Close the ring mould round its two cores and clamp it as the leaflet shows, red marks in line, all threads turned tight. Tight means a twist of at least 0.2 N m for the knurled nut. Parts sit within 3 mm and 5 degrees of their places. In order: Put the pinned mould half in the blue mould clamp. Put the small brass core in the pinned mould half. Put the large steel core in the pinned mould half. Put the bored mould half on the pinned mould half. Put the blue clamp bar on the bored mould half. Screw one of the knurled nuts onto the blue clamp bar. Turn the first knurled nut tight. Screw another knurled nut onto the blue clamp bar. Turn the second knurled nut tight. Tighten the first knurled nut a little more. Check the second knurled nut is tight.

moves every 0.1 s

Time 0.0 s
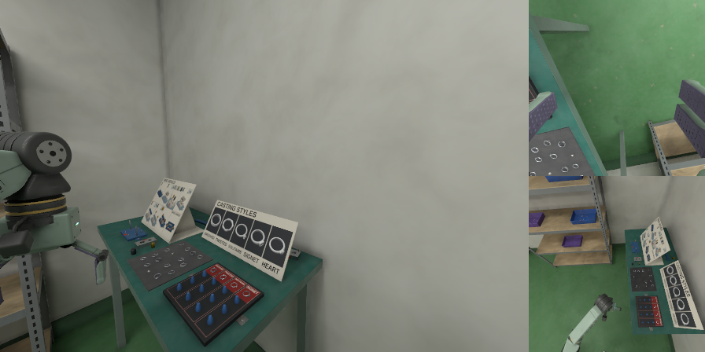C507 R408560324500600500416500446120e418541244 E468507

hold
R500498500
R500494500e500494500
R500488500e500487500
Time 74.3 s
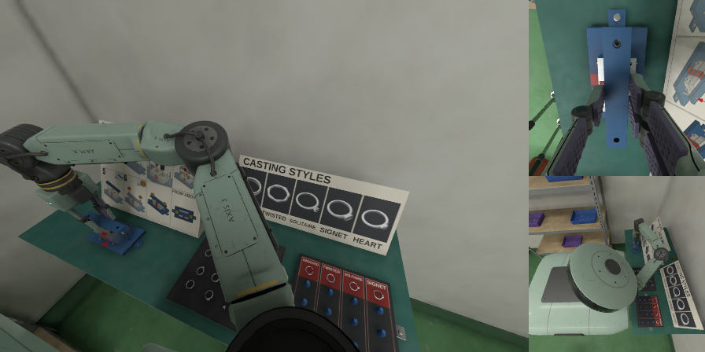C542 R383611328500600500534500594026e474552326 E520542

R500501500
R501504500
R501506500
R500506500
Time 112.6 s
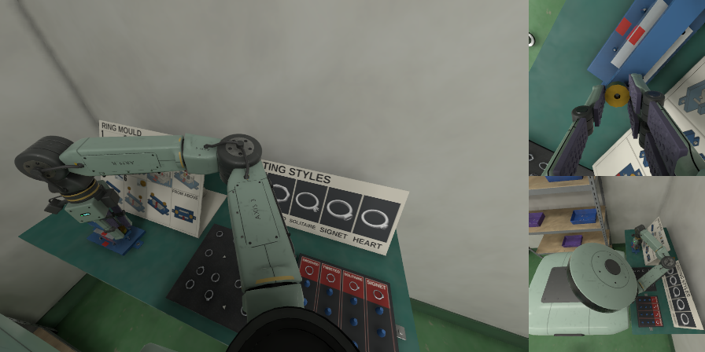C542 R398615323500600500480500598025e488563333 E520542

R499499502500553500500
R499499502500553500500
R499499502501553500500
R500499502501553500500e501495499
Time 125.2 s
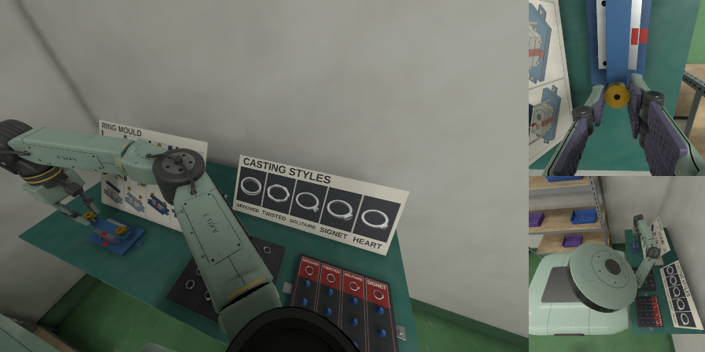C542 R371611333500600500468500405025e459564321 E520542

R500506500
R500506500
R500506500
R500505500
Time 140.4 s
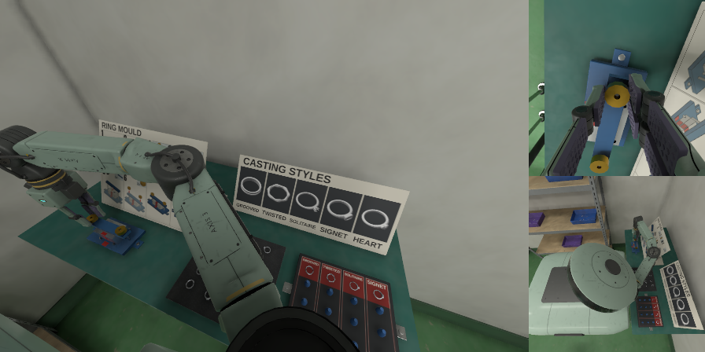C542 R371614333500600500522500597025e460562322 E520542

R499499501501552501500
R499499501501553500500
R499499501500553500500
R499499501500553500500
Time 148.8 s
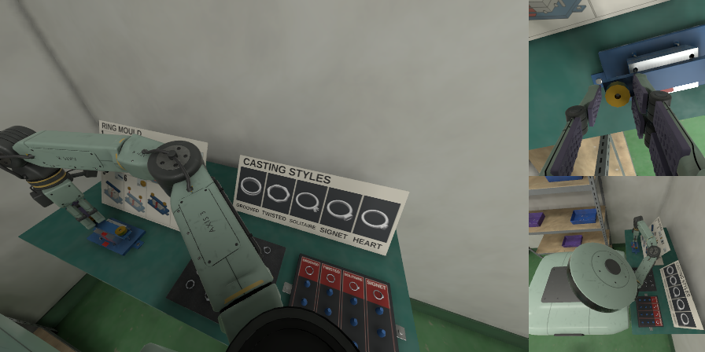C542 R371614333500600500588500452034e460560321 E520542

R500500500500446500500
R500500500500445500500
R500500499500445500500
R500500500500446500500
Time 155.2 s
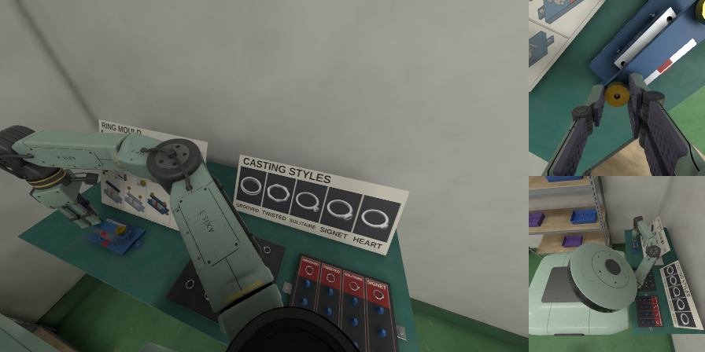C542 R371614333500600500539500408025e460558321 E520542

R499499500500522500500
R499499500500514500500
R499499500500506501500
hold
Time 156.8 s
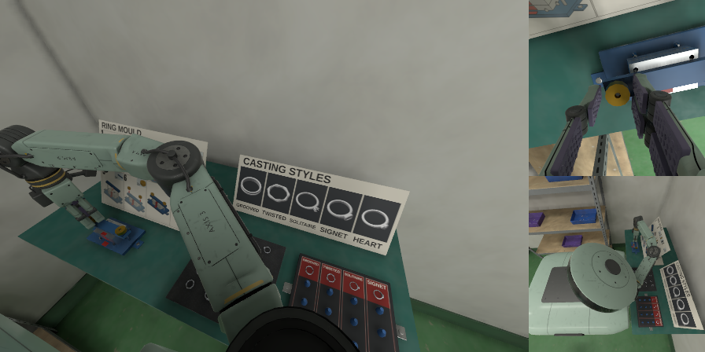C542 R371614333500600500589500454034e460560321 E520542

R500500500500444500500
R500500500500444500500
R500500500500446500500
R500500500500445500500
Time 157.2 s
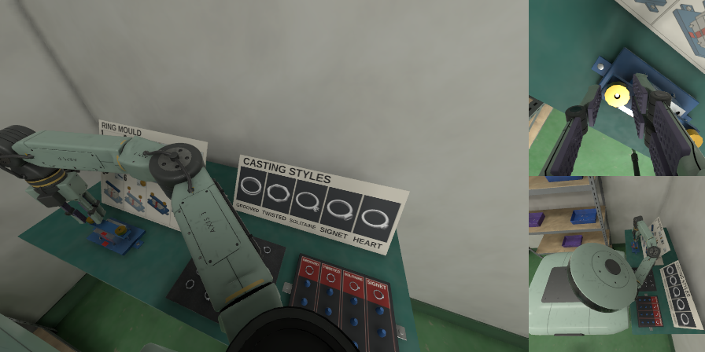C542 R371614333500600500594500535034e460561321 E520542

R500500500500445500500
R500500500500445500500
R500500500500445500500
R500500500500445500500
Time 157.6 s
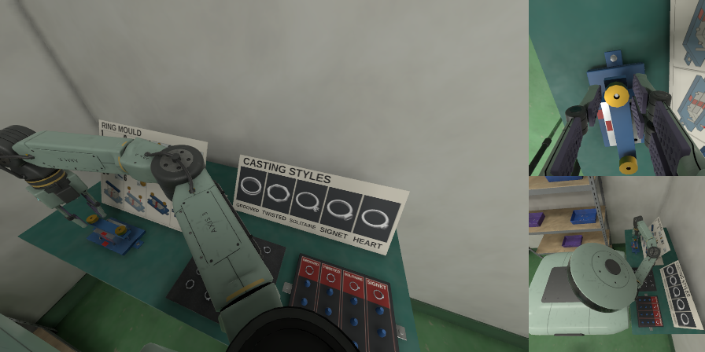C542 R371614333500600500537500593034e460562321 E520542

R500500500500444500500
R500500500500445500500
R500500500500445500500
R500500500500445500500
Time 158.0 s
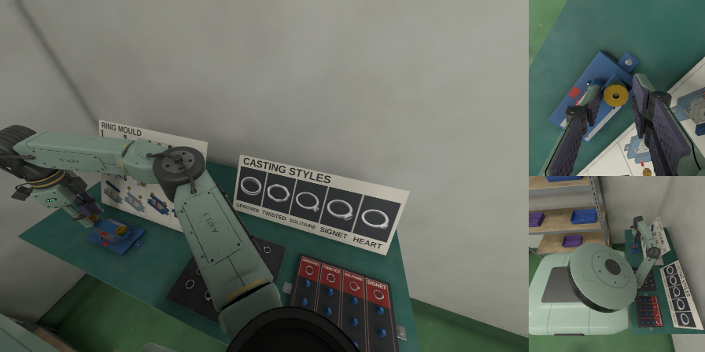C542 R371614333500600500457500590034e460563322 E520542

R500500500500445500500
R500500500500446500500
R500500500500454500500
R500500500500466500500
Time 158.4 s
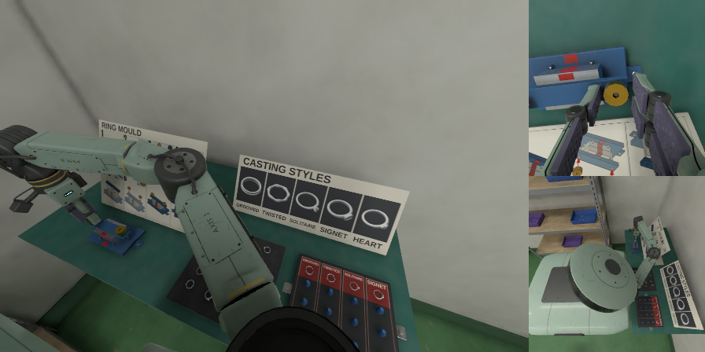C542 R371614333500600500408500539034e460564322 E520542

R500500500500481500500
hold
hold
R500500500500501499466
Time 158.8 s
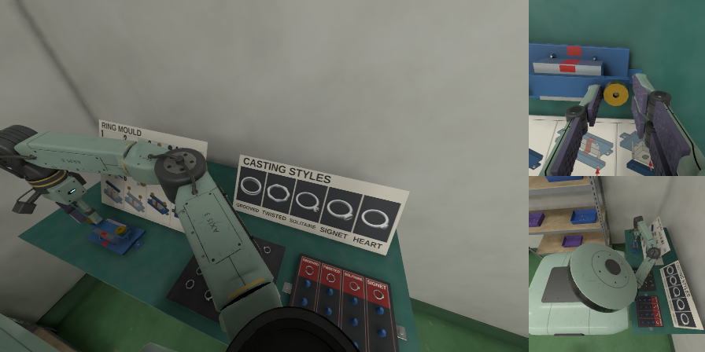C542 R371614333500600500404500529034e460565322 E520542

hold
R500500499500500500500
hold
hold
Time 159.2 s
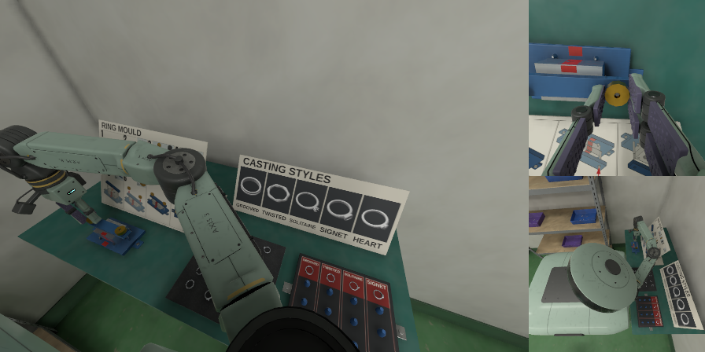C542 R371614333500600500404500529025e460565322 E520542

hold
hold
hold
R499500500500510500500
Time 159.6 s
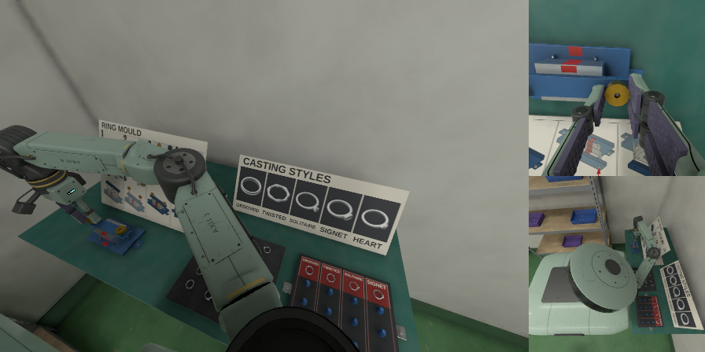C542 R371614333500600500405500531025e460565322 E520542

R499500500500519500500
R499500500500524501500
R499500500500522501500
R499500501500515500500
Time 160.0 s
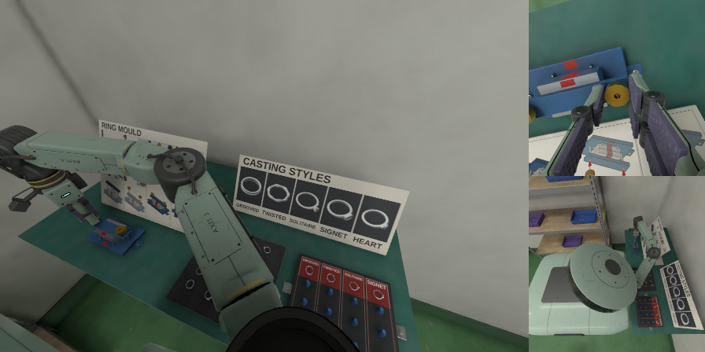C542 R371614333500600500419500558025e460564322 E520542

hold
hold
R499500501501505501500
R499500501501509501500
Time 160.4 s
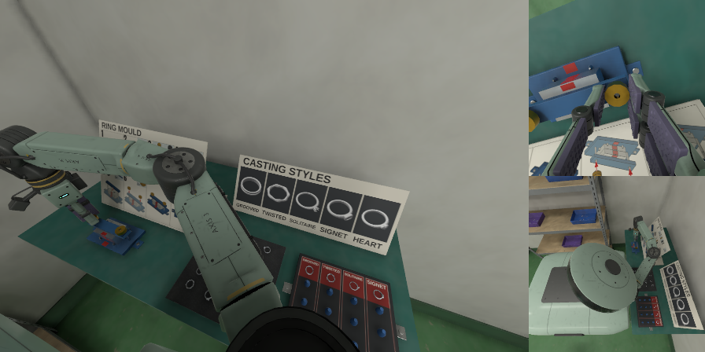C542 R371614333500600500423500563025e460564322 E520542

R499500501500507500500
hold
hold
R499500501500506501500
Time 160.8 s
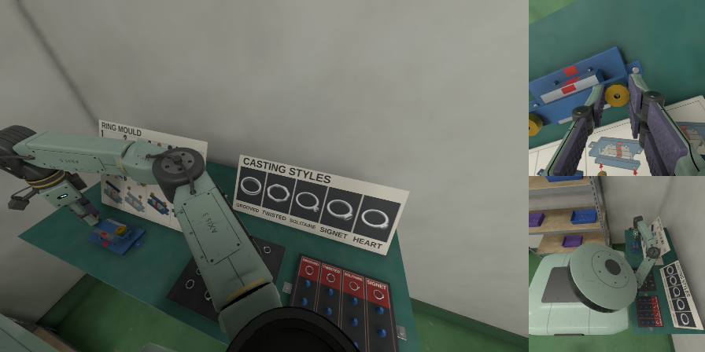C542 R371614333501600500426501567025e460564322 E520542

R499500501500510501500
R499500501501508500500
R500500501501503500500
hold
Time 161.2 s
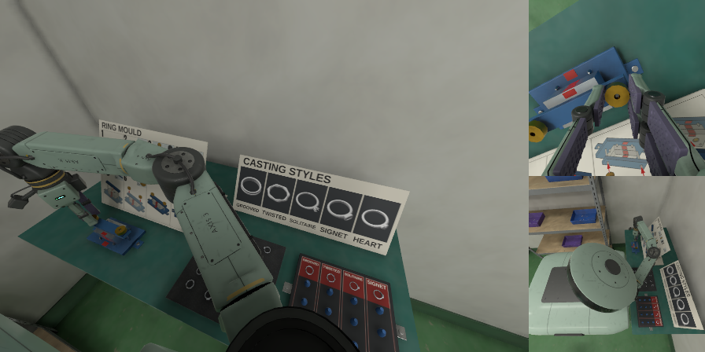C542 R371614333500600500431500573025e460564322 E520542

hold
R500500501500506500500
R500500501500510500500
hold
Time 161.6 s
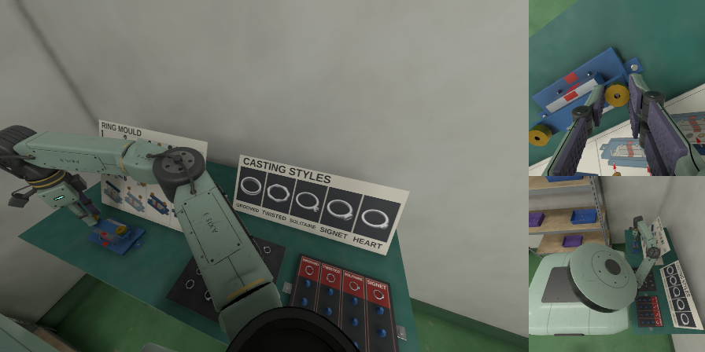C542 R371614333500600500438501578025e460564322 E520542

hold
hold
R499500501501506500500
R499500501501510500500
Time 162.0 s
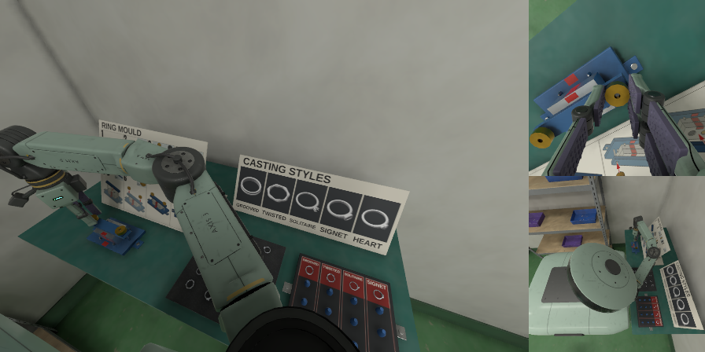C542 R371614333501600500442500581025e460564322 E520542

R499500501500508501500
R499500501500503501500
hold
hold
R499500501500505500500
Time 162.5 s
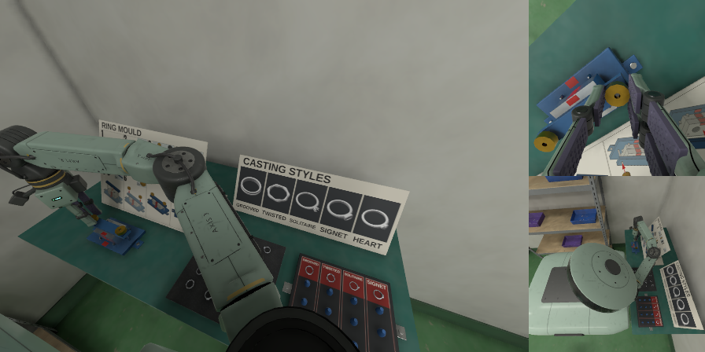C542 R371614333500600500445500584025e460564322 E520542

R499500501500509500500
R499500501501507500500
hold
hold
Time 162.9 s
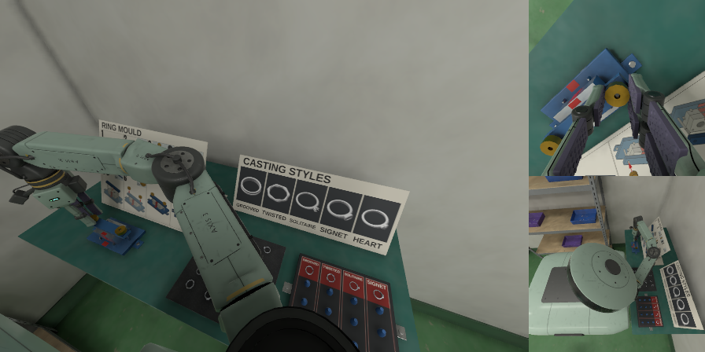C542 R371614333501600500452500588025e460563322 E520542

R500500501500506501500
R500500501500510501500
R500500501500508500500
hold
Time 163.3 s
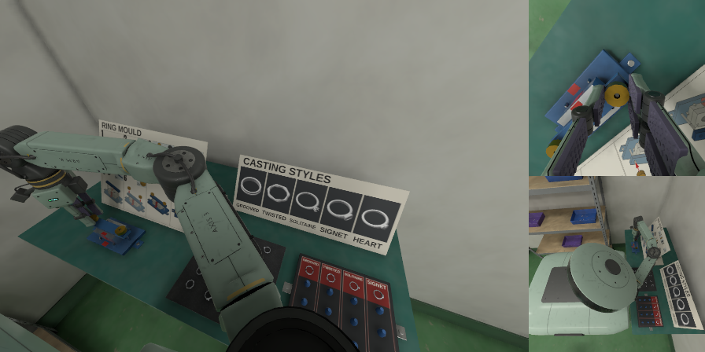C542 R371614333500600500461500592025e460563322 E520542

hold
R499500501501500500510
R499500501501500500509
hold
hold
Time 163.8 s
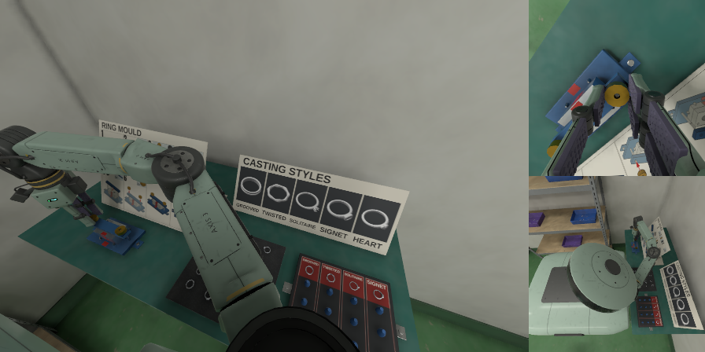C542 R371614333500600500461500592025e460563322 E520542

hold
hold
R500500500
hold
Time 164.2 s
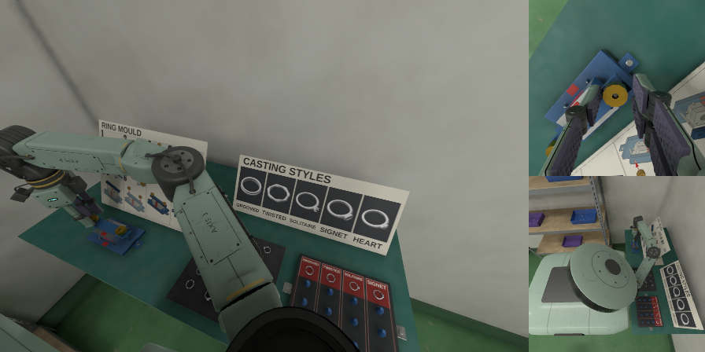C542 R371614333500600500461500592034e460563322 E520542

hold
hold
R501489499
R504478498499497500506
R514478495499491500500
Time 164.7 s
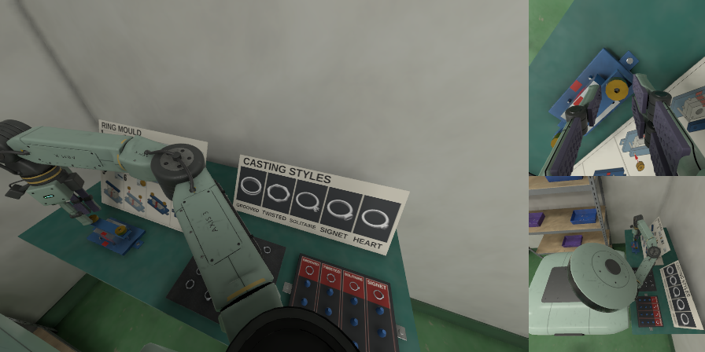C542 R372609333500600500459500591035e460561321 E520542

R523485492500485500500
R528493490500481500500
R529499490500481500500e528503515
R529501490500481500500
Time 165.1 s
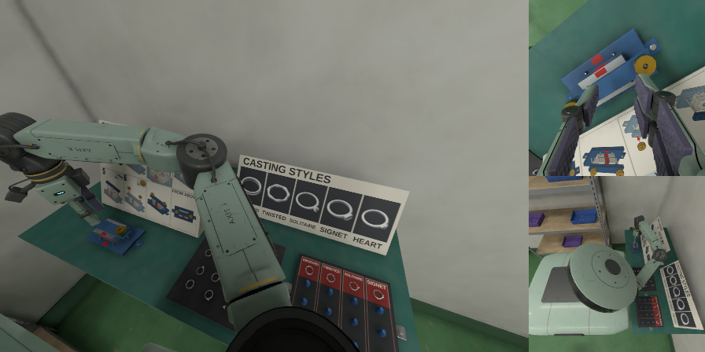C542 R383605329499600501438499578040e472559327 E520542

R529501490499481499500
R529501489499480499500
R528503490499481499500
R521510493499486499500
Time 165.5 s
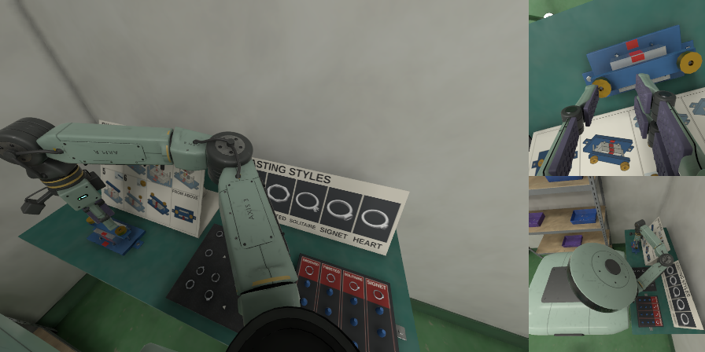C542 R395606324499600501418499557040e484561332 E520542

R513517495499491499500
R505520497
R502519499500499500500
R500510501
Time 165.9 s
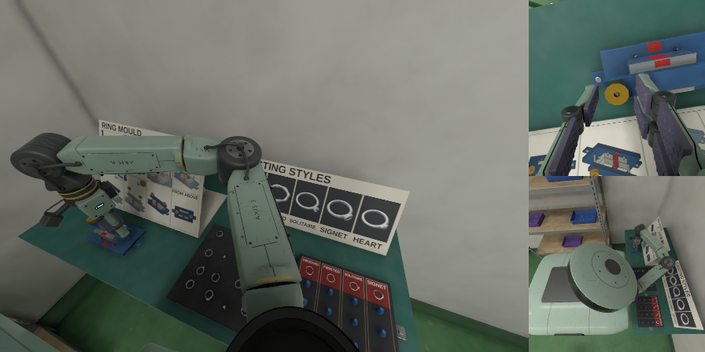C542 R398614323500600500414500550040e488564333 E520542

R500503500
hold
R500500500500500500460
R500500500
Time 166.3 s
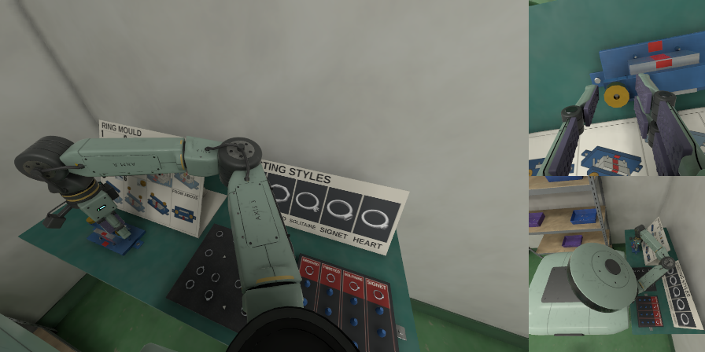C542 R398615323500600500414500550039e488565334 E520542

hold
hold
hold
hold
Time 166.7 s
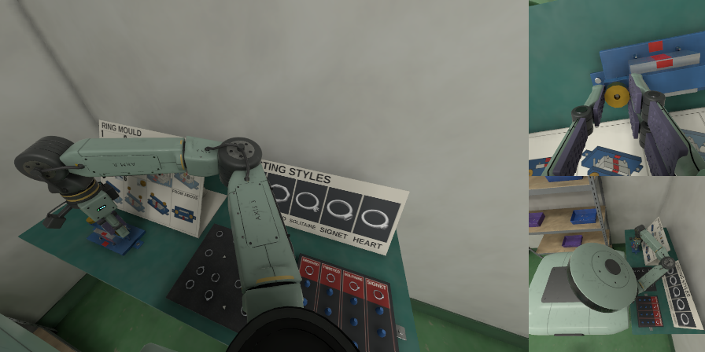C542 R398615323500600500414500550025e488565334 E520542

hold
hold
R500500500500510500500
R500500500500522500500
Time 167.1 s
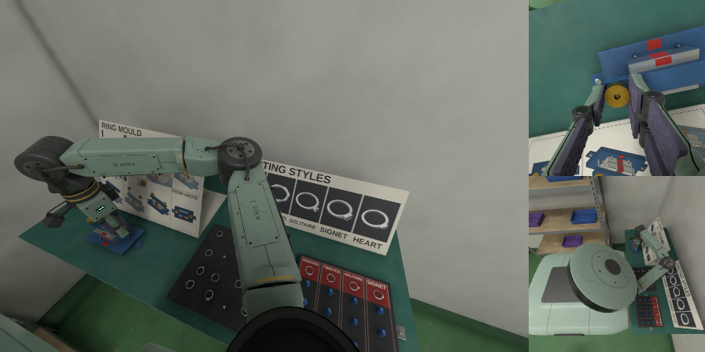C542 R398615323500600500419500559025e488565333 E520542

R500500500500533500500
R500500500500539500500
R500500500500534500500
R500500500500527500500
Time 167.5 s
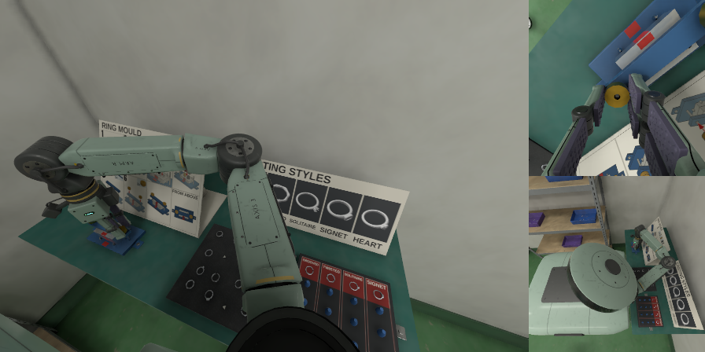C542 R398615323500600500458500591025e488563333 E520542

R500500500500516500500
hold
hold
R500500500500507500500
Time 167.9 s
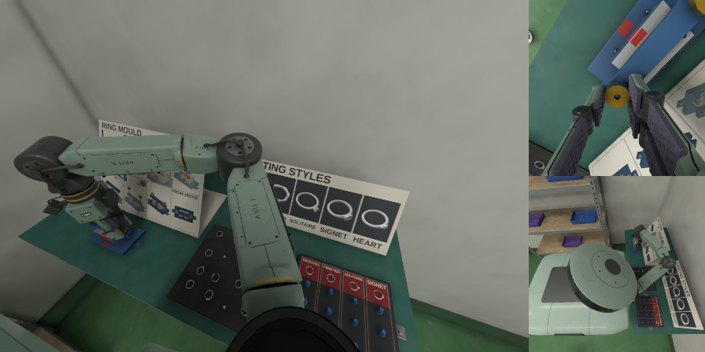C542 R398615323500600500467500595025e488562333 E520542

R500500500500512500500
R500500500500509500500
R500500500500504500500
hold
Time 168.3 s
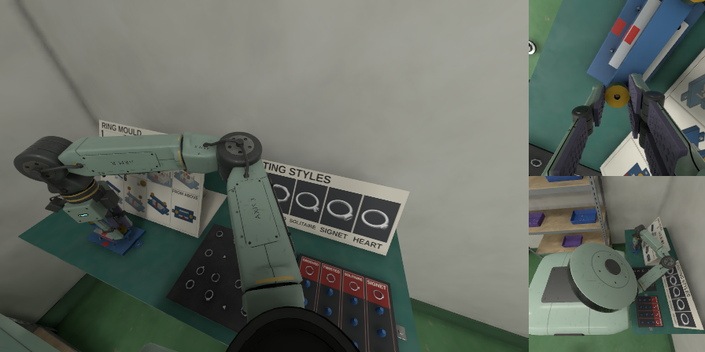C542 R398615323500600500478500598025e488561333 E520542

hold
R500500500500507500500
R500500500500512500500
R500500500500509500500
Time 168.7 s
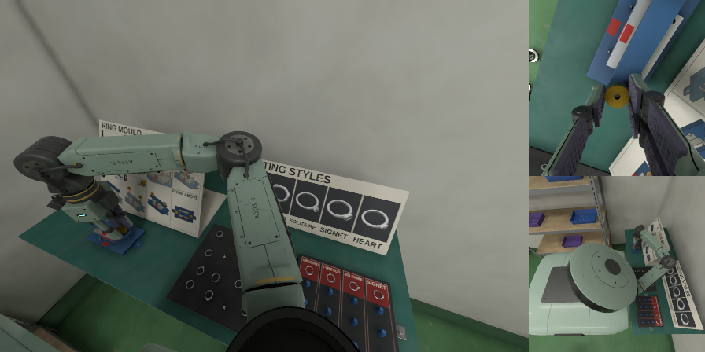C542 R398615323500600500488500599025e488561333 E520542

hold
hold
R500500500500508500500
R500500500500513500500
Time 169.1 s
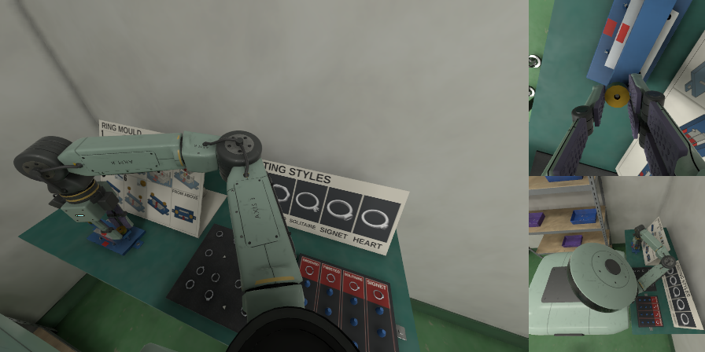C542 R398615323500600500497500600025e488561333 E520542

R500500500500510500500
hold
hold
R500500500500507500500e501504501
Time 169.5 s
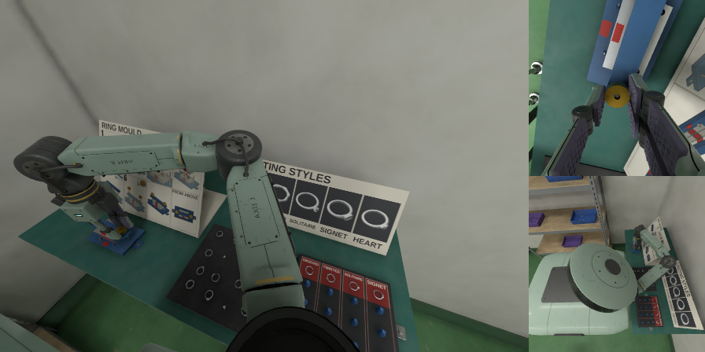C542 R398615323500600500503500600025e488560333 E520542

R500500500500513500500
R500500500500509500500
R500500500500504500500
hold
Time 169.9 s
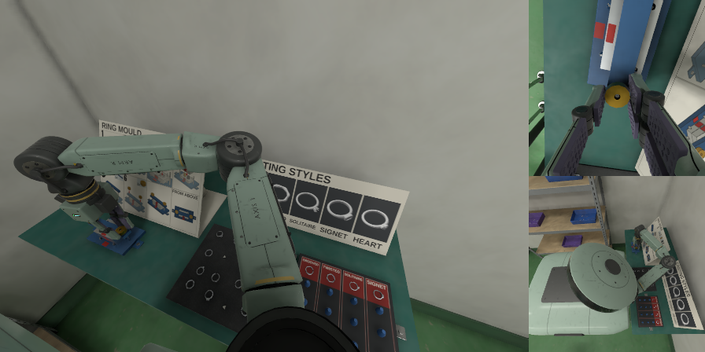C542 R398615323500600500514500599025e488561333 E520542

hold
R500500501500507500500
R500500501500513500500
R500500500500510500500
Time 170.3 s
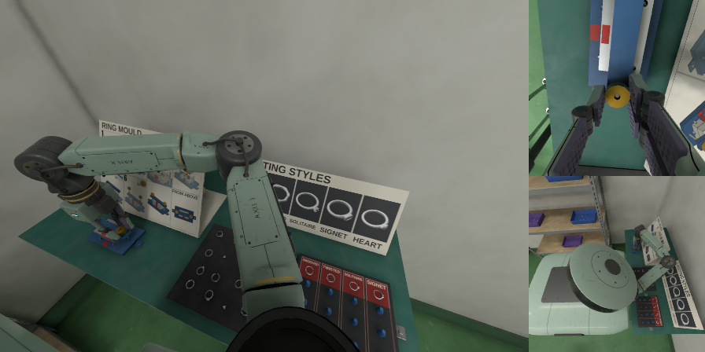C542 R398615323500600500525500597025e488560333 E520542

hold
hold
R500500500500507500500
R500500501500513500500
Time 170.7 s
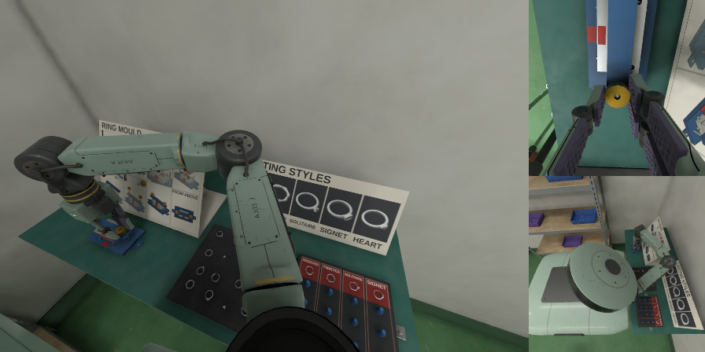C542 R398615323500600500532500595025e488560333 E520542

R500500501500510500500
R500500500500504500500
hold
hold
R502500500
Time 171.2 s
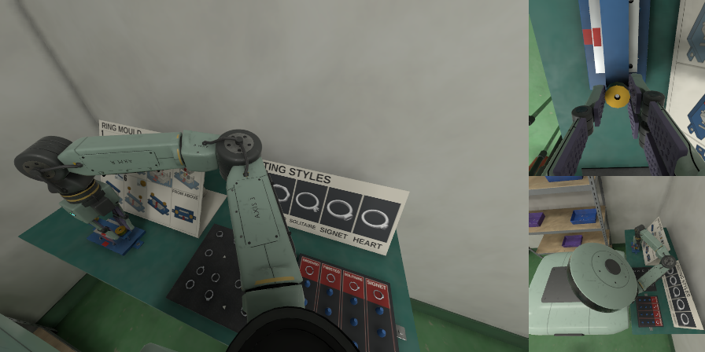C542 R398615323500600500538500593025e488560333 E520542

R504500499
R507500498
R509500497
R510500496
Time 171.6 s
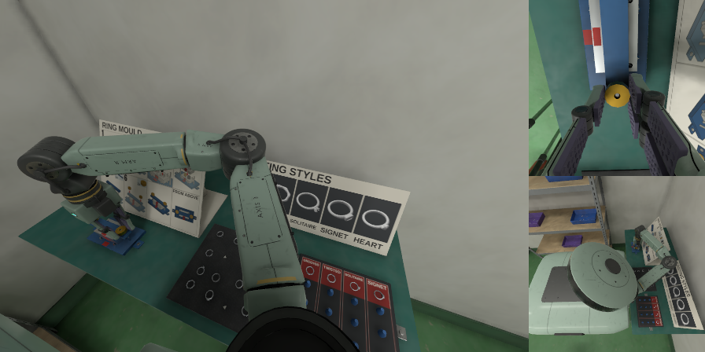C542 R399615323497600501538500592025e490559333 E520542

R511500496
R511500496
R510500496
hold
R510500496
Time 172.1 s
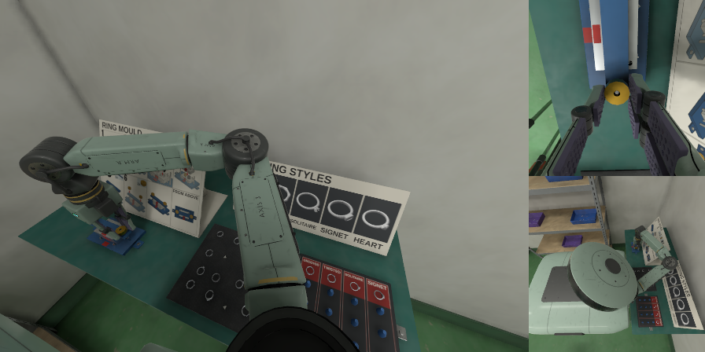C542 R400615322497600501538500593026e492559333 E520542

hold
hold
R508500497
R506500498
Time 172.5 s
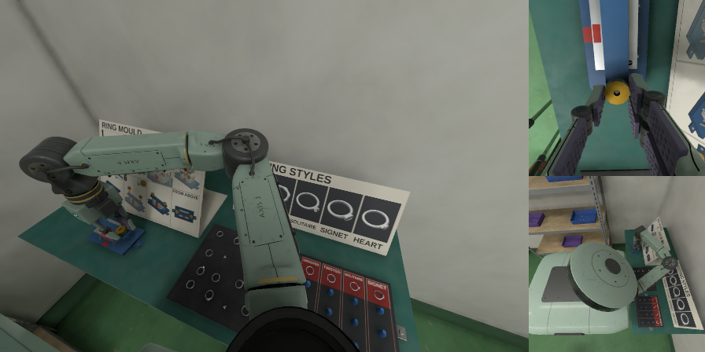C542 R400615322497600501538500593026e492559333 E520542

R504500499
R503500499499501497500
R503500499499504498500
R503500499500508498500
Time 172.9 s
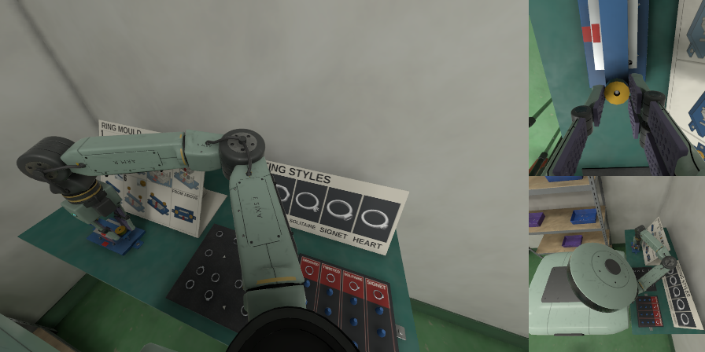C542 R399615323499600500539500592026e490559333 E520542

R503500499500513499500
R502500499500516499500
R502500498499517499500
R502500498499517499500
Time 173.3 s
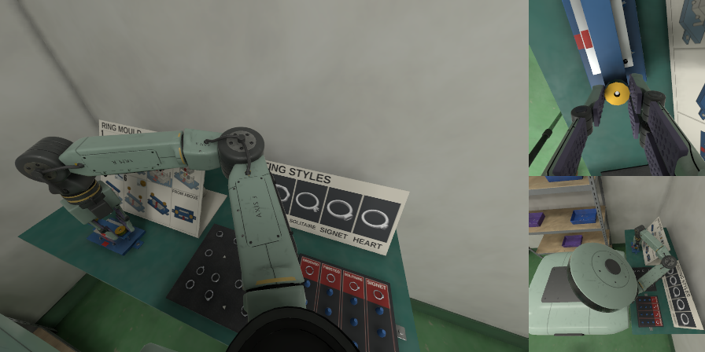C542 R399615323499600500557500582026e489558332 E520542

R503500498499514499500
R503500497500511499500
hold
hold
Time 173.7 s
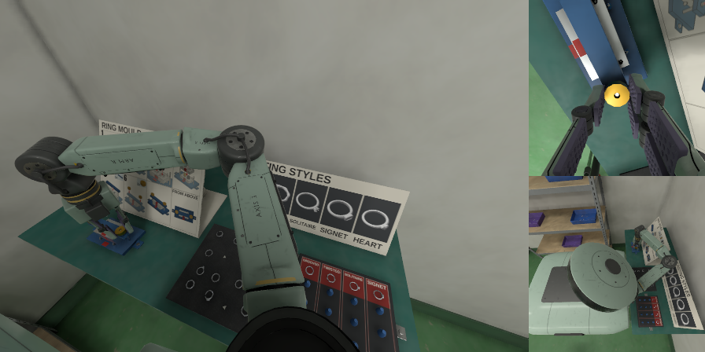C542 R399615323498600501569500572025e490557332 E520542

R504500497499501498500
hold
R503500497499501498511
R501500499
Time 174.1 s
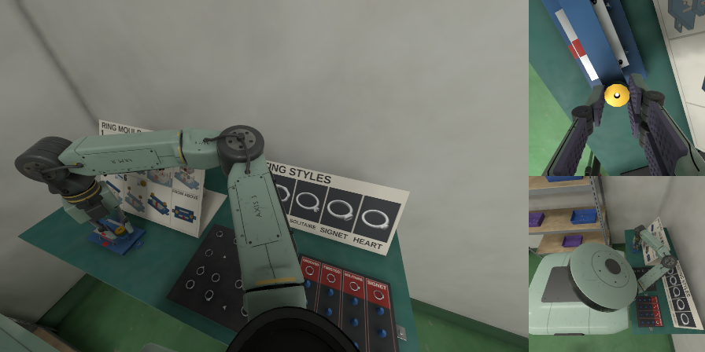C542 R399615323499600501570500572025e489557332 E520542

R499500501
hold
hold
R500500500
